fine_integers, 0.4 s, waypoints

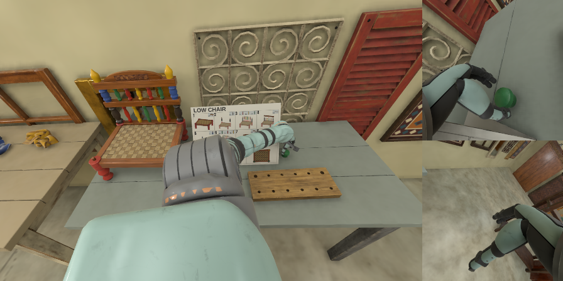R 535 -212 398, -1 0 -100, 100 0 -1, 81, tips 13 -10 103, 18 89 104, 3 90 105. L 467 627 47, 0 0 -100, -81 -59 0, 54, tips 13 -6 104, 20 -73 105, 6 -73 105. Base. Head 81 43. Camera 43 84 711, 6 72 -69, 99 -15 -7
53459,-21229,39823,-22211,-22141,103,8060,1261,-1034,10330,1783,8897,10428,339,8962,10528,46669,62689,4712,-27951,14258,8,5439,1274,-569,10438,1997,-7254,10534,552,-7283,10545,0,0,0,14168,7509

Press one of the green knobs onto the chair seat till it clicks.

53488,-21225,39810,-22216,-22145,101,8060,1258,-1031,10331,1784,8896,10429,337,8961,10529,46632,62667,3060,-27945,14256,4,5485,1241,-537,10433,1994,-7257,10532,549,-7294,10546,-8,0,-2,14159,7510
